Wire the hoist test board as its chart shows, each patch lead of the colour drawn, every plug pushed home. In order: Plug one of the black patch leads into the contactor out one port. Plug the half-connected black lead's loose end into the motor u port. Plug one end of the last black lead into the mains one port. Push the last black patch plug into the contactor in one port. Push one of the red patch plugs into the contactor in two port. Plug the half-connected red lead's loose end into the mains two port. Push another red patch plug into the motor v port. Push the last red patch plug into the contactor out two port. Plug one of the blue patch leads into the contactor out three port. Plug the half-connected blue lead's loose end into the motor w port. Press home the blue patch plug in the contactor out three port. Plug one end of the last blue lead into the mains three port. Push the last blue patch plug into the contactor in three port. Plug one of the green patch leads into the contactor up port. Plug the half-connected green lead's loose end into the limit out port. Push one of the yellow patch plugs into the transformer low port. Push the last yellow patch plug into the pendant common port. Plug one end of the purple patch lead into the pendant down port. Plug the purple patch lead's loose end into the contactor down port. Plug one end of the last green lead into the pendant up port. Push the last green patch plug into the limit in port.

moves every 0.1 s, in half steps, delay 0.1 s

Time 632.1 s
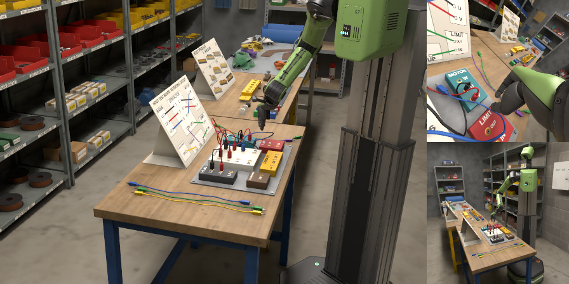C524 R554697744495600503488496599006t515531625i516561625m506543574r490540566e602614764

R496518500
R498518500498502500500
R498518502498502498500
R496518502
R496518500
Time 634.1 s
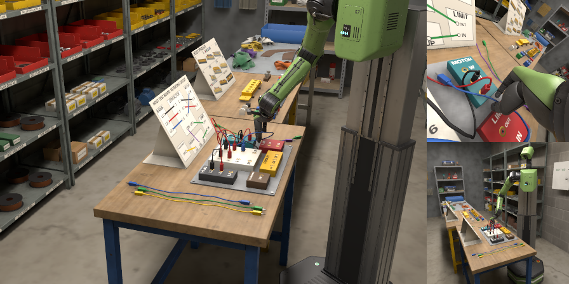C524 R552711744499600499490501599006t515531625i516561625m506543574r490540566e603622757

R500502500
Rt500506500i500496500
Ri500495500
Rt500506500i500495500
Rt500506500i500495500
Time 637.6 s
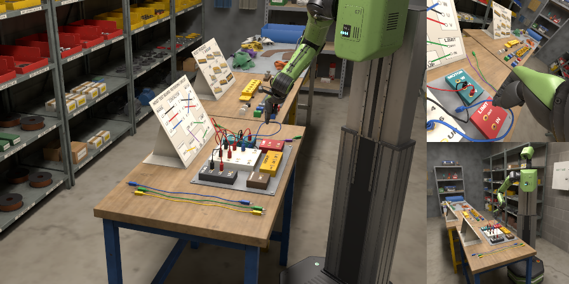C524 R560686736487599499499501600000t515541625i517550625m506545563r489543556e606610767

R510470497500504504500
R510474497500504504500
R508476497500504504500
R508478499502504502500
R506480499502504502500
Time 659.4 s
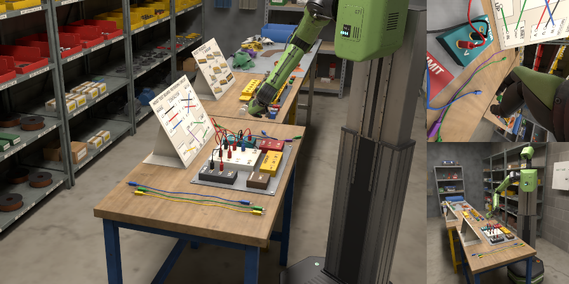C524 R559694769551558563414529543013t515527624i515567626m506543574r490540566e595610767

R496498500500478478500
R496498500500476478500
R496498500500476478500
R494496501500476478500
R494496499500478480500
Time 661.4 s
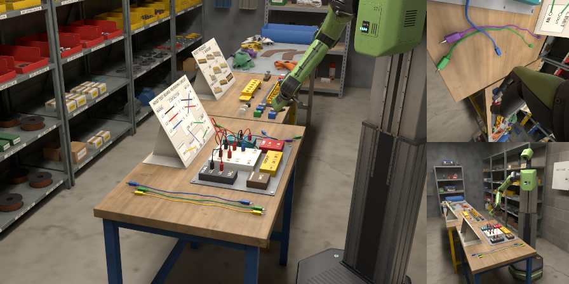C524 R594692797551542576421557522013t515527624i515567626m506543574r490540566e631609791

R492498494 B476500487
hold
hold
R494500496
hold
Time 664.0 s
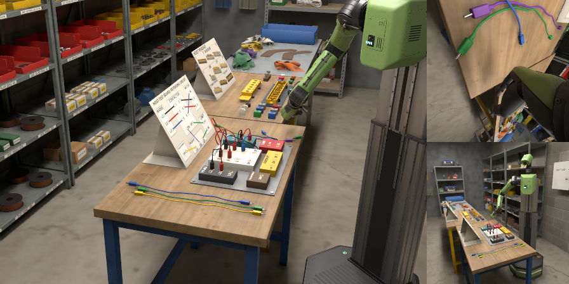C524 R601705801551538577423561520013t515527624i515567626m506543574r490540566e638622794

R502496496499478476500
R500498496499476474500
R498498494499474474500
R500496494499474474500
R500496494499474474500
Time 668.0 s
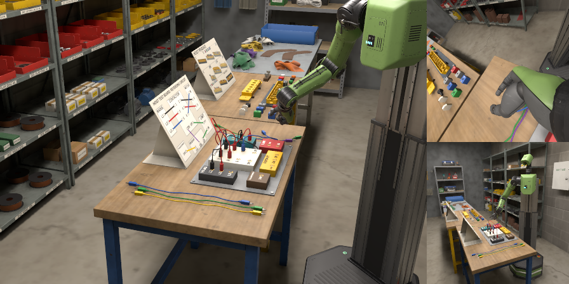C524 R572699778445553564581552527013t515527624i515567626m506543574r490540566e631641777

R475508483499486470500
R477514485499488470500
R480522489499494470500
R482524491499498472500
R486526493499502476500
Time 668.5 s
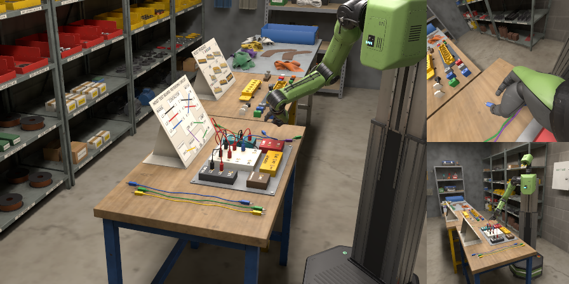C524 R566703774456568559589528535013t515527624i515567626m506543574r490540566e623646768

R492526496499504480500
R498522498499506486500
R500516498502506492500
hold
R500502500
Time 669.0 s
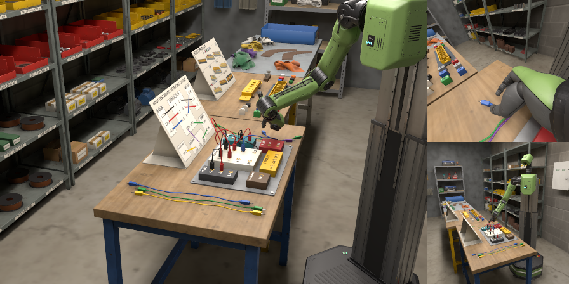C524 R565709774468573560594515531013t515527624i515567626m506543574r490540566e618649762

R500500500500500500500
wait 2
R498502502
R496502504502502498500
R496502508
R496504508502502496500
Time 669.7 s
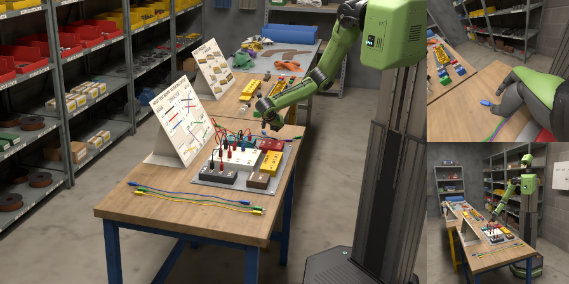C524 R565709774469573561594514530013t515527624i515567626m506543574r490540566e617649761

R496504510502504496500
R494504508502504496500
R494504508502504494500
R496506510502502494500
R496506512502504494500
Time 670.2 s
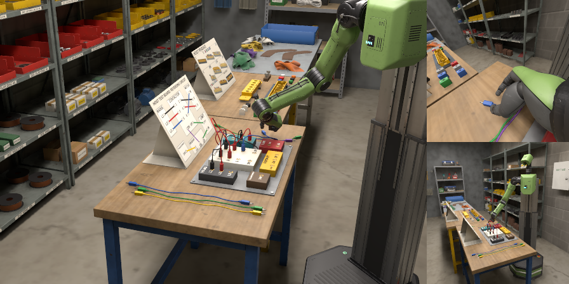C524 R564711777474573563596510528013t515527624i515567626m506543574r490540566e613648760

R494508510502504496500
R494508510502504496500
R496508510502502494500
R496508510502502494500
R498508510500502496500
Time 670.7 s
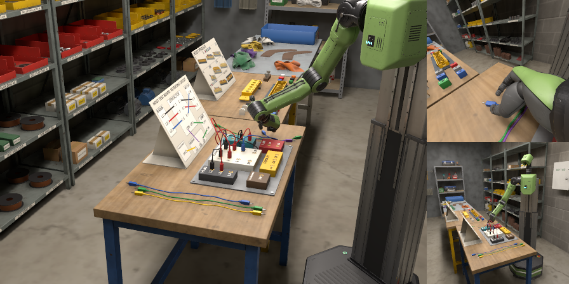C524 R563713780480574565597505525013t515527624i515567626m506543574r490540566e609648758

R498510510500502496500
R498510508500502496500
R498508508500504496500
R500508508
R500508508500502498500
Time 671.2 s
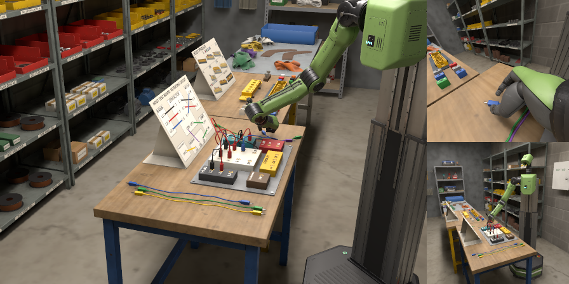C524 R562715782484574565597501522013t515527624i515567626m506543574r490540566e606648756

R500508506
R500508504
R500510502498500498500
R500510502
R498508502
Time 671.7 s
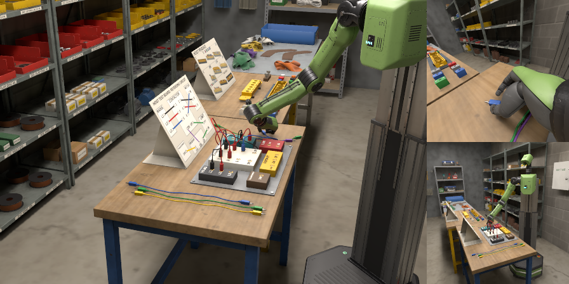C524 R563718784486575565598500522013t515527624i515567626m506543574r490540566e605648755

R498506500
R498506500
R500506500
R500506500500500500500
R500504500
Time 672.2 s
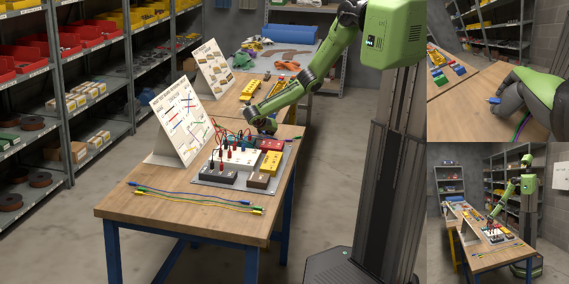C524 R562719784486575564598500522013t515527624i515567626m506543574r490540566e604648754

R500504500
R500504500500498500500i500499499
Rt500504500i500493499
hold
R500502500500500500500i500495500
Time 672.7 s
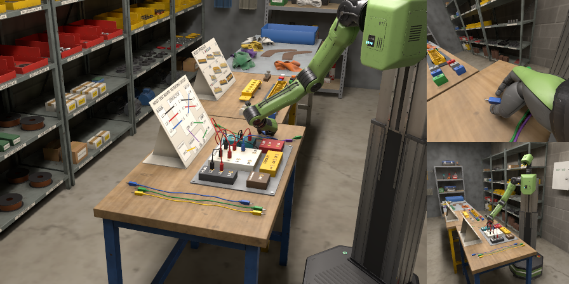C524 R562720784485576564598500522011t516528624i516564626m506543574r490540566e604648754

Rt499504500i500495500
Ri500495500
Rt499503500i500494500
Rt499504500i501494500
Rt499504500i500496500
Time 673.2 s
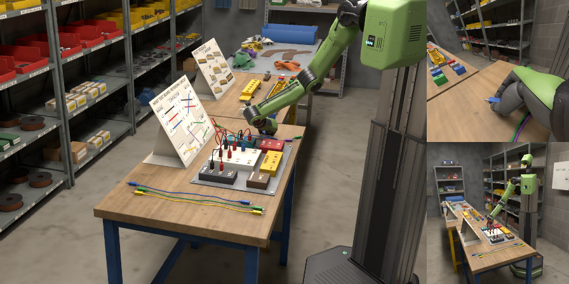C524 R562720784486576564598500522004t516532624i516558626m506543574r490540566e604648754

Rt500507498i502491497m500500499
Rt501515494i503483492m500500497r500500497
Rt502522491i505476489
Rm500500497r500500497
Rt501523492i504479491m500500497r500500497
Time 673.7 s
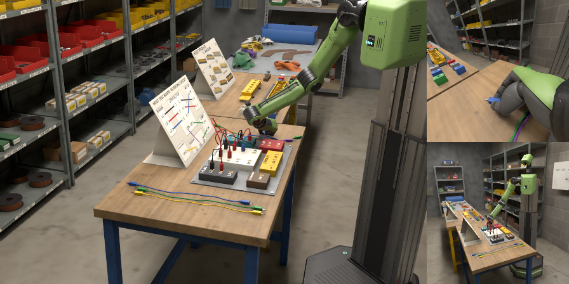C524 R562720784485576564598500522001t516533624i516556625m506543572r490540563e604648754

R502498500t501522492m500500497r500500497
R502494500502500500500m500500497r500500497
R502488500t501519493i503481492m500500497r500501497
R500484500504500500500t501512496i502488495m500500497
R500484498t501510497i502490496m500500497r500501498
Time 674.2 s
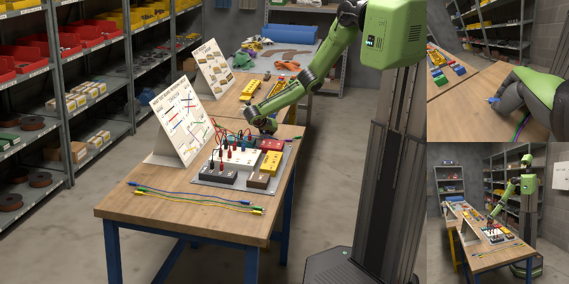C524 R562718784485575565598500522001t516534624i516556626m506544567r490541559e605648755

R500484498m500500497r500501498
R498484496502500502500m500500497
R498484496502498504500m500501498r500501499
R498484496502496506500
R500484496502496506500
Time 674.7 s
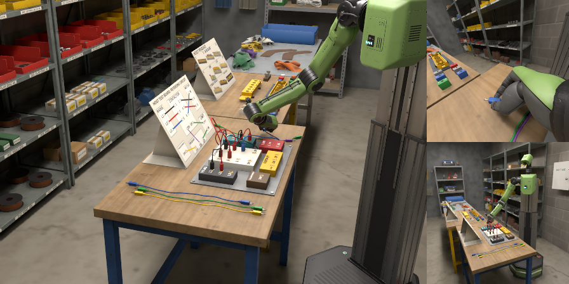C524 R562714783483574566597501523002t516533624i516557625m506544563r490542556e607648758

R500486496502496506500
R500486496500496506500
R500486494500496506500
R504486494500496506500
R506486494500496506500
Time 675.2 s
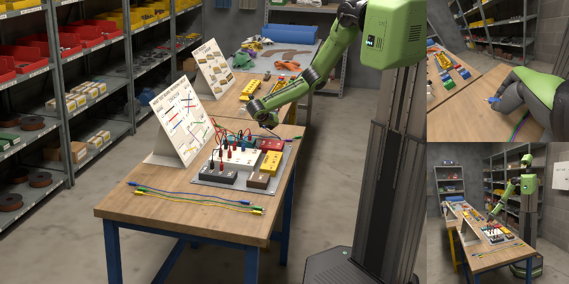C524 R562710782477572565596507527002t516534624i516557625m506545563r490542556e611647761

R506486494500494508500
R506486494500494508500
R506486492500494508500
R506486492498494508500
R506488492498494506500
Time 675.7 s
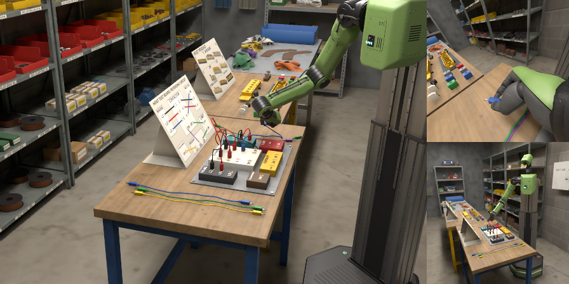C524 R563707780469570564594513531002t516534624i516557625m506545563r490542556e616647765

R506490492498494506500
R506490494498496506500
R504492496
R504496498500498502500
hold
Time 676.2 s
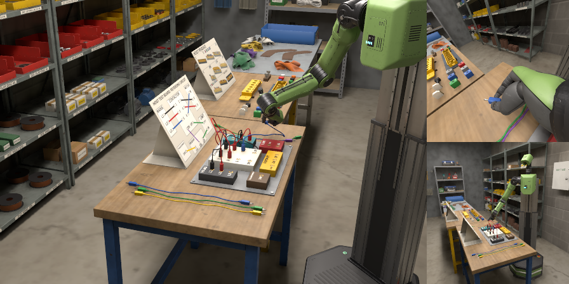C524 R564704778463569562592518535002t516534624i516557625m506545563r490542556e619646767

hold
hold
R500500488496500506500t502510497i501490497m500500499r499501499
R499498474493498514500
R501496464489498520500
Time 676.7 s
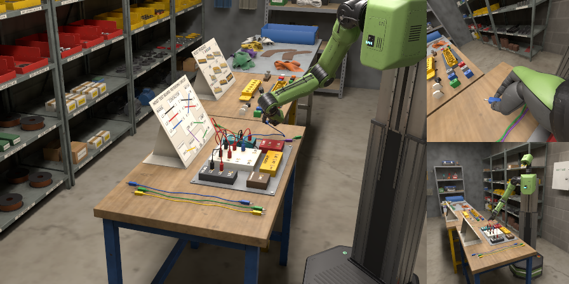C524 R564704777460569560591522535002t516534624i516557626m506545563r490543556e620646767

R502494458487498525500
R502492454485498529500
R500488452483500531500
R498484454481502531500
R498482458481502531500
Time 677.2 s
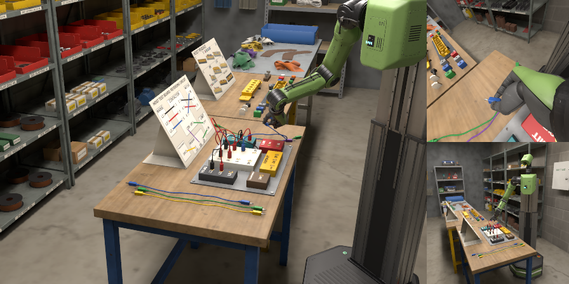C524 R563702765443565551582548531002t516534624i516557626m506545562r489543555e627646769

R498480462481502531500
R497478466481504531500
R495476470481506531500
R493474472479506531500
R493474474479506531500
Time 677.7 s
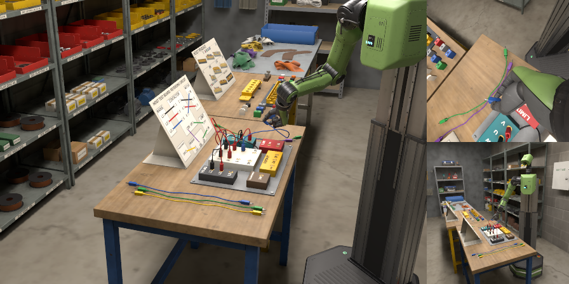C524 R562695756428554543566573518002t516534624i516557626m506545562r489543555e633643773

R491474478479506529500
R487474483479506529500
R485474485479506529500
R482474489477506527500
R478474493477506527500t500510497i502488496
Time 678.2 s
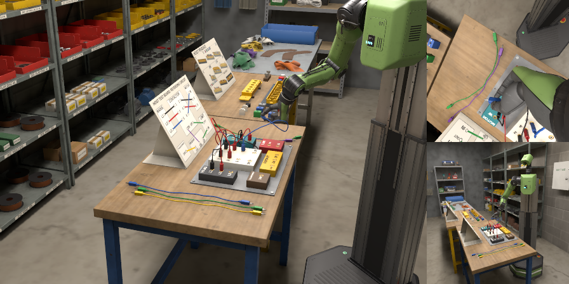C524 R558688751418542539545589499002t516534624i516557626m506545562r489543555e634637781

R474476497477506527500
R468478499477506525500
R460480506475506525500
R452482512475504525500
R447486514473502521500
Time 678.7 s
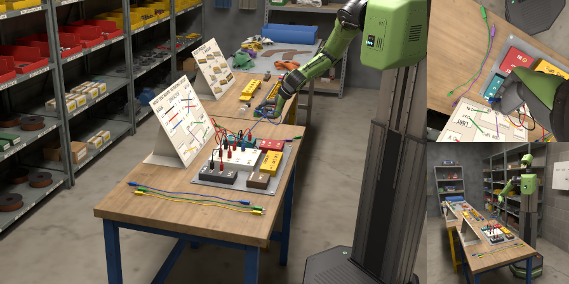C524 R549681751412529536522595476002t516534624i516557626m506545562r489543555e627625792

R444488510471502517500
R448490506469500513500t500511497i502487496
R452494500468498509500t500510497i502488496
R458498496466498505500
R466500491466498501500t501511497
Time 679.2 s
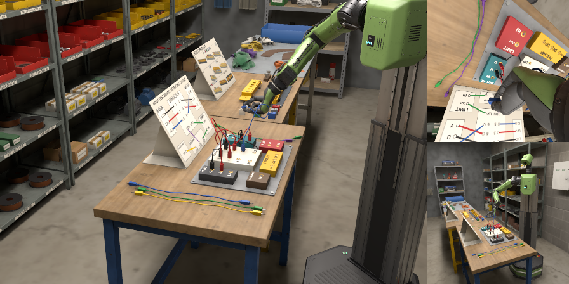C524 R535679752408527529510587451002t515533624i516556626m506545562r489543555e613609799

R472502491466496497500
R478506491466496493500
R484508489466498491500
R488510488466498489500
R492510490467498487500
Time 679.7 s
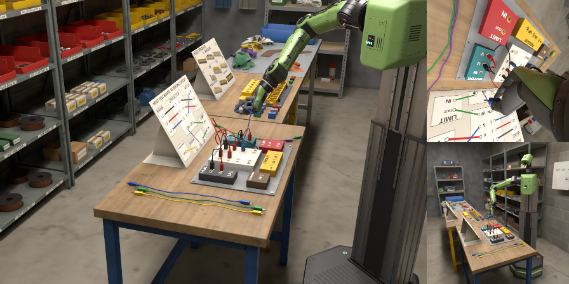C524 R529681749409538517514567427002t515533624i516556626m506545562r489543555e606599800

R496510492467498487500
R498510494467500487500
R502508496467500485500
R506508498467500485500
R508508500469500485500
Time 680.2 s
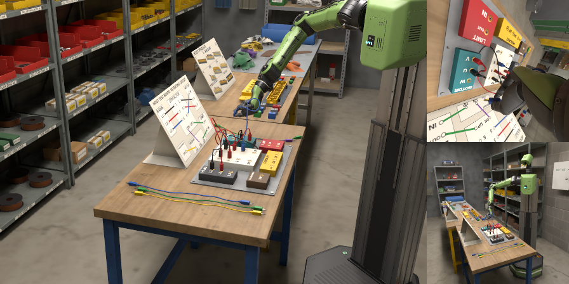C524 R529684747415552503521540411002t515533624i516556626m506545562r489543555e604598800

R508506502469502485500
R510506504471502485500
R508506504471504485500
R506506506473508487500
R502508508476512489500
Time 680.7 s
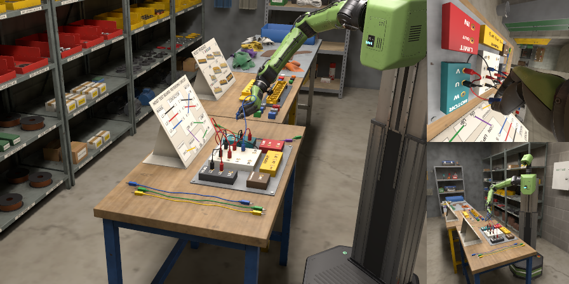C524 R531686747422562489522511403002t515533624i516556626m506545562r489543555e606601800

R500512508480516493500
R496518504486522497500
R490522502492526500500
R488526502496526502500
R488530500498526502500
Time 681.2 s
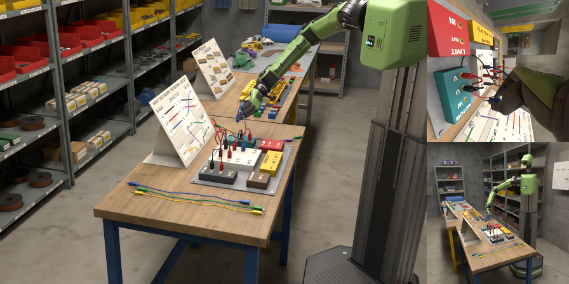C524 R530691749423564494504497400002t515533624i516556626m506545562r489543555e614611798

R492532500498526502500
R494534498498526500500
R498534496498522500500
R500530492500518500500
R500524494500512500500
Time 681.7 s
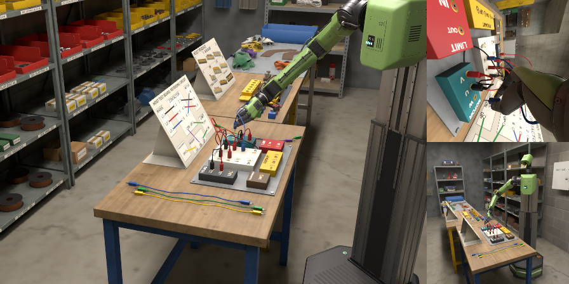C524 R528699749423564510483495402002t515533624i516556626m506545562r489543555e621624792

R502518496500508500500
R502508498500504500500
R500502498
hold
hold
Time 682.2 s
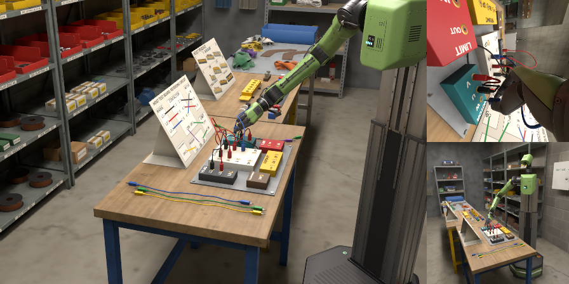C524 R528702749424564514478495403002t515533624i516556626m506545562r489543555e622627789

R500502498496504498500
R498506496494506498500
R496508496496506500500
R494508496500504500500
R494506498500504500500
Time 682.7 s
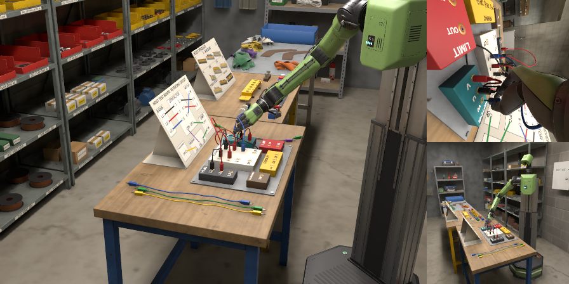C524 R528704748425565515475492404002t515533624i516556626m506545562r489543555e622630788

R494506498500504500500
R496506498500504500500
R496504498
R496504498500504500500
R496504498
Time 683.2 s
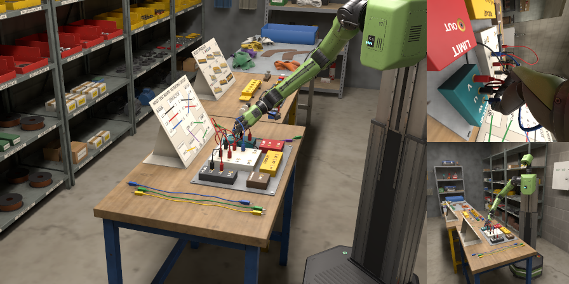C524 R527705748425564517472492404002t515533624i516556626m506545562r489543555e622632786

R498504498
hold
R500504500
R502504500
hold
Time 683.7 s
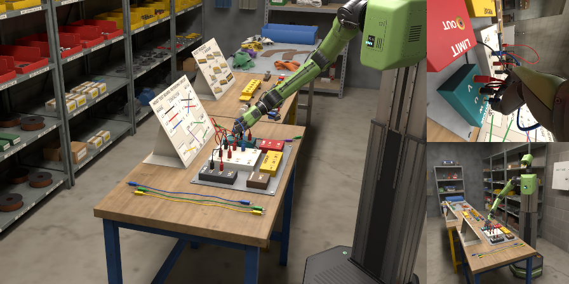C524 R526706748426564518470492405002t515533624i516556626m506545562r489543555e623633785

Rt501514496i503486495
Rt501516495i503483493
Rt501518494i503481492
Rt502520493i503479491
Rt502518494i504482492
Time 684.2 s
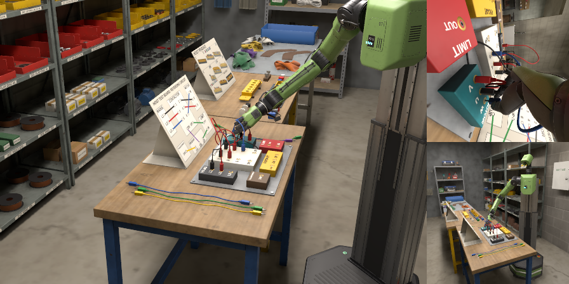C524 R527706748426564518471492405002t515533624i516556626m506545562r489543555e623633785

R498502500502502500500t503523491i505477489
R496502502500504498500t504531486i504469483r500500501
R496502504498506496500t504532486i502469483
hold
R498502500t505532485
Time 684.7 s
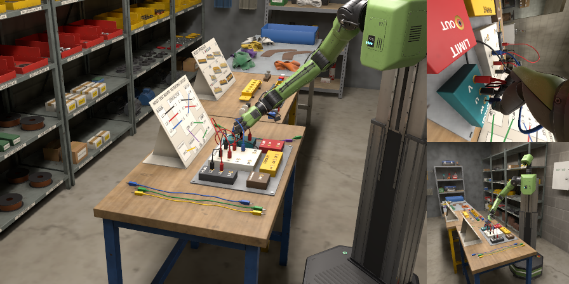C524 R526706748427566519468492406001t514534624i516555625m506545562r489543556e622633785

hold
R498504500500502500500
R498506500i507468483
R500508502502502500500
R500508502502502500500
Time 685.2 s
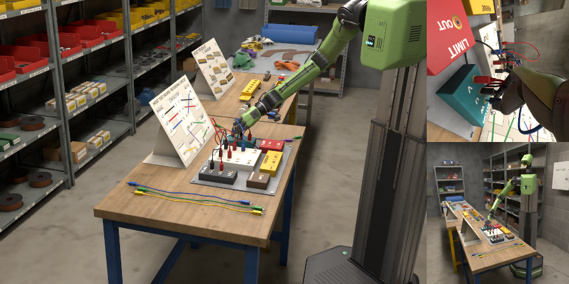C524 R526706748427566520467492406000t513535624i516556626m506545562r489543556e623634784

R500510504
R500512504500502498500
R502512506500504498500
hold
hold
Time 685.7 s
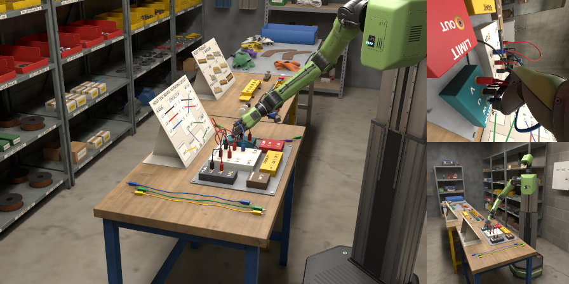C524 R526708748428566521466492406000t513536624i516556626m506545562r489543556e623634783

hold
R498506508502500500500
R498504510
R500506510
R502510508
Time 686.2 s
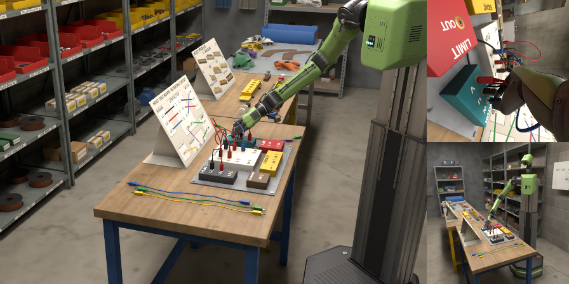C524 R526707748428566521466492406000t514536624i516557626m506545562r489543556e623634784

R504514510502502498500
R504516510
R502518510502504498500
hold
hold
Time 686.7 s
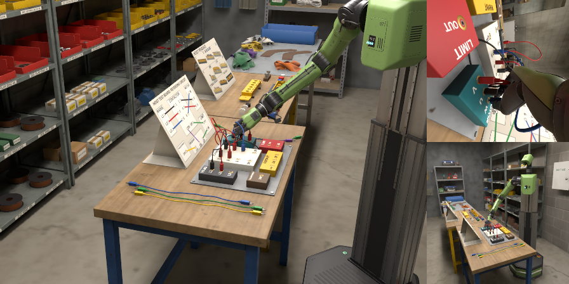C524 R526708748428566521465492407000t513536623i516557626m506545562r489543556e623635783

R502516512
hold
hold
hold
hold
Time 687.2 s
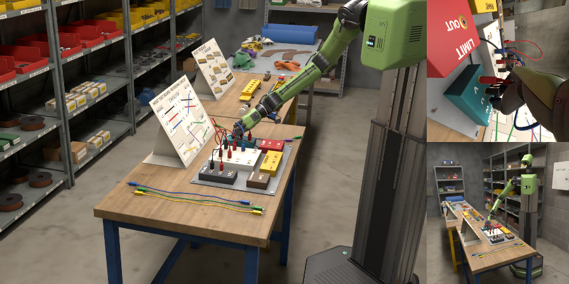C524 R526709748428566521465492407000t514536623i516557626m506545562r489543556e623635783

hold
hold
R500504506t505530486i507465482
R498500504500500500500t505529487i507466482
R498500504t503521492i505475488m500500502r501499502
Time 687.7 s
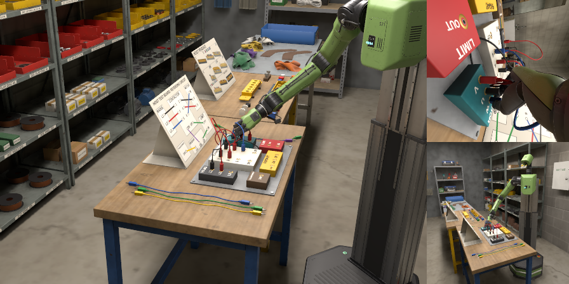C524 R526709748428567521465492407000t515536624i516557626m506545562r489543556e623635783

Rt501505498i501494496m500499504r501499505
Rt500493501i499508499m500499510r501497507
Rt500491501i499509500m500499506r500498507
Rt500490501i499509500r500499505
Rt500495500i499507500m500500502
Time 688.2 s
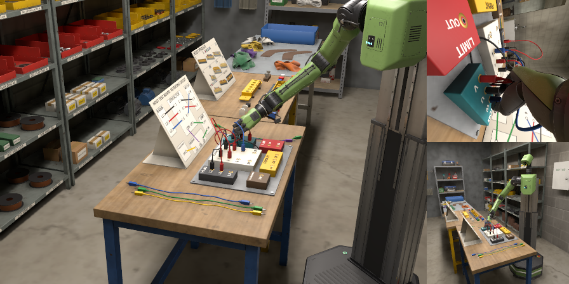C524 R526709749428567521465492407010t515529624i515564625m506543571r490540564e623635783

Rt500499500m500500503
R500496498500500500500t500501500i500499500m500500502
R506486500498500496500m500500502
R516474501498498492500
R524458499497498486500
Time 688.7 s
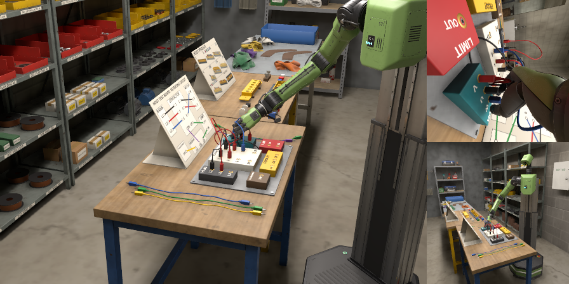C524 R527707749430568521465492407013t515527624i515568625m507543573r490541566e623631786

R530448497497496482500i500499500
R538442490499496478500r500499501
R543444482501498474500
R545446474507502474500
R545448472513506477500t500501500i500499500
